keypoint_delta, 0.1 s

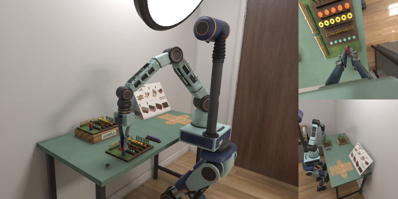R -118 485 1040, 0 100 0, 81 0 -59, 12. Base. Camera 554, 1 22 98, 100 -3 0

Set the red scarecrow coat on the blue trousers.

R500506500510500492491500506 B500500500
